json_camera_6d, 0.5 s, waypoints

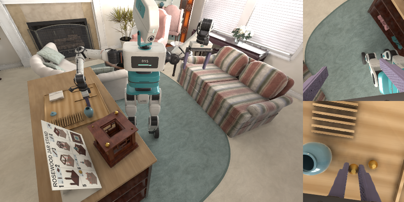R -542 31 1207, -6 74 66, -51 -60 62, 24. L 288 -229 950, -6 74 67, -99 1 -10, 128. Base. Camera 1716, 6 -74 -67
{"right": {"position": [-0.542, 0.031, 1.207], "rotation": [-0.861, 0.297, -0.413, -0.506, -0.597, 0.623], "gripper": 0.024}, "left": {"position": [0.288, -0.229, 0.950], "rotation": [0.086, 0.672, -0.735, -0.995, 0.014, -0.103], "gripper": 0.128}, "base": [0.000, 0.000, 0.000]}

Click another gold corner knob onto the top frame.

{"right": {"position": [-0.512, -0.003, 1.111], "rotation": [-0.913, 0.230, -0.337, -0.403, -0.635, 0.659], "gripper": 0.000}, "left": {"position": [0.289, -0.229, 0.950], "rotation": [0.086, 0.672, -0.735, -0.995, 0.014, -0.103], "gripper": 0.128}, "base": [0.000, 0.000, 0.000]}
